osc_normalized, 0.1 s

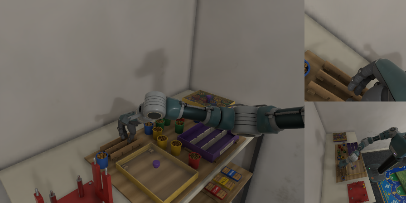R 693 32 928, 14 0 -99, 99 -1 14, 12, tips 15 33 124, 24 60 125, 6 60 125, -10 40 66, -21 39 60. Base. Camera 138 457 1412, 64 -64 -43, -70 -71 2

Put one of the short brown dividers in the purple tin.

[0.001, 0.000, -0.072, 0.000, 0.000, 0.000, 0.75, 0.000, 0.000, 0.000, 0.000, 0.000, 0.000, 0.000, 0.000, 0.000, 0.000, 0.000, 0.000, 0.000, 0.000, 0.000, 0.000, 0.000, 0.000]
